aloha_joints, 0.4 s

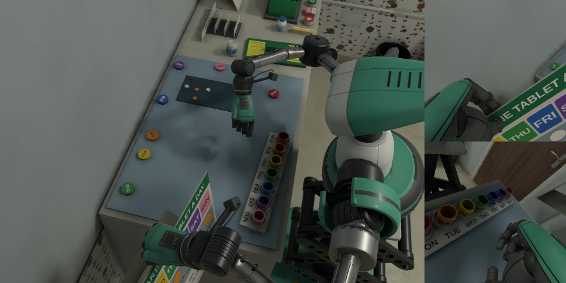R joints 80 59 -62 114 114 -81 -55, 415 -131 95, -1 0 -100, -31 95 0, 16, tips 17 25 106, 18 69 107, 6 43 74, -10 40 66, -22 39 59. L joints 135 82 -79 88 96 -88 -2, 495 461 365, 14 -2 -99, -97 20 -14, 0, tips 14 -39 124, 23 -53 125, 5 -53 124, -10 -43 56, -22 -42 51. Torso joints 168. Base. Camera 335 755 1172, 13 -59 -79, -97 -25 2
[2.352, 1.435, -1.371, 1.544, 1.681, -1.536, -0.043, 0.00, 0.014, -0.039, 0.124, 0.023, -0.053, 0.125, 0.005, -0.053, 0.124, -0.010, -0.043, 0.056, -0.022, -0.042, 0.051, 1.398, 1.033, -1.076, 1.992, 1.983, -1.417, -0.967, 0.17, 0.017, 0.025, 0.106, 0.018, 0.069, 0.107, 0.006, 0.043, 0.074, -0.010, 0.040, 0.066, -0.022, 0.039, 0.059, 0.168, 0.000, 0.000, 0.000]

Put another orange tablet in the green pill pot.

[2.351, 1.435, -1.371, 1.546, 1.681, -1.536, -0.043, 0.00, 0.014, -0.050, 0.120, 0.022, -0.047, 0.122, 0.005, -0.046, 0.121, -0.010, -0.042, 0.056, -0.021, -0.042, 0.051, 1.391, 1.074, -1.066, 1.832, 1.923, -1.347, -0.895, 0.16, 0.017, 0.025, 0.106, 0.018, 0.069, 0.107, 0.006, 0.043, 0.074, -0.010, 0.040, 0.065, -0.022, 0.040, 0.059, 0.168, 0.000, 0.000, 0.000]
